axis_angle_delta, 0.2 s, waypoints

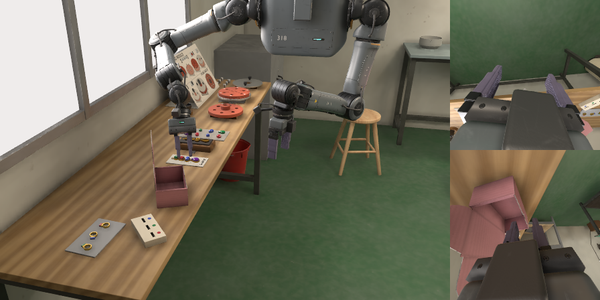R 450 -348 127, 46 21 -87, -37 93 3, 30. L 387 -27 148, 3 -5 -100, 96 -28 4, 94. Base. Camera 1721 142 767, -88 -24 -42, -26 97 -1

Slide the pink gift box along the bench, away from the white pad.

right position: 0.9 0.6 -1.6; rotation: -0.18 -0.68 0.71 3.5
left position: 0.0 0.0 0.0
